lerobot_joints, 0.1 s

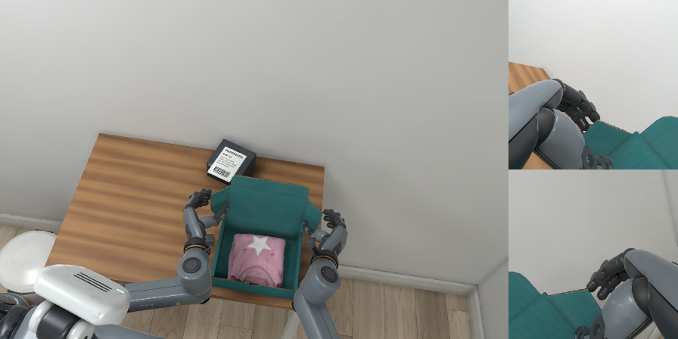R joints -8 68 -16 120 -5 -34 145, 595 -325 198, 69 56 -46, 63 -77 0, 47, tips 16 16 123, 26 78 125, 6 79 125, -16 84 121. L joints 25 9 -60 96 -53 -85 162, 568 -56 202, 89 -41 -22, -42 -91 1, 46, tips 17 -15 123, 26 -78 125, 6 -78 125, -15 -78 121. Torso joints 637. Base. Camera -112 -246 1323, 58 9 -81, 25 -97 8
{"right_j1.pos": -8.1, "right_j2.pos": 68.0, "right_j3.pos": -15.6, "right_j4.pos": 119.6, "right_j5.pos": -4.5, "right_j6.pos": -33.6, "right_j7.pos": 144.8, "right_grip.pos": 49, "right_thumb_x.pos": 16.3, "right_thumb_y.pos": 15.5, "right_thumb_z.pos": 123.4, "right_index_x.pos": 26.4, "right_index_y.pos": 78.5, "right_index_z.pos": 124.8, "right_middle_x.pos": 5.6, "right_middle_y.pos": 78.8, "right_middle_z.pos": 125.0, "right_ring_x.pos": -15.9, "right_ring_y.pos": 84.1, "right_ring_z.pos": 120.7, "left_j1.pos": 24.9, "left_j2.pos": 8.6, "left_j3.pos": -60.4, "left_j4.pos": 96.5, "left_j5.pos": -52.7, "left_j6.pos": -84.6, "left_j7.pos": 162.2, "left_grip.pos": 48, "left_thumb_x.pos": 16.7, "left_thumb_y.pos": -15.4, "left_thumb_z.pos": 123.4, "left_index_x.pos": 26.4, "left_index_y.pos": -78.4, "left_index_z.pos": 124.7, "left_middle_x.pos": 5.6, "left_middle_y.pos": -78.1, "left_middle_z.pos": 124.6, "left_ring_x.pos": -15.4, "left_ring_y.pos": -78.4, "left_ring_z.pos": 121.3, "t1.pos": 636.5, "forward.pos": 0.0, "left.pos": 0.0, "turn_left.pos": 0.0}

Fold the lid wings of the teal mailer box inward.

{"right_j1.pos": -10.6, "right_j2.pos": 70.3, "right_j3.pos": -13.6, "right_j4.pos": 119.7, "right_j5.pos": -3.8, "right_j6.pos": -31.0, "right_j7.pos": 143.9, "right_grip.pos": 49, "right_thumb_x.pos": 16.5, "right_thumb_y.pos": 15.5, "right_thumb_z.pos": 123.4, "right_index_x.pos": 26.2, "right_index_y.pos": 78.5, "right_index_z.pos": 124.8, "right_middle_x.pos": 5.6, "right_middle_y.pos": 78.6, "right_middle_z.pos": 125.0, "right_ring_x.pos": -15.9, "right_ring_y.pos": 79.1, "right_ring_z.pos": 120.7, "left_j1.pos": 23.7, "left_j2.pos": 10.5, "left_j3.pos": -60.4, "left_j4.pos": 100.2, "left_j5.pos": -51.4, "left_j6.pos": -84.5, "left_j7.pos": 158.3, "left_grip.pos": 48, "left_thumb_x.pos": 17.0, "left_thumb_y.pos": -15.2, "left_thumb_z.pos": 123.0, "left_index_x.pos": 26.6, "left_index_y.pos": -78.7, "left_index_z.pos": 124.7, "left_middle_x.pos": 5.6, "left_middle_y.pos": -78.1, "left_middle_z.pos": 124.5, "left_ring_x.pos": -15.7, "left_ring_y.pos": -78.5, "left_ring_z.pos": 121.3, "t1.pos": 636.4, "forward.pos": 0.1, "left.pos": 0.0, "turn_left.pos": 0.0}
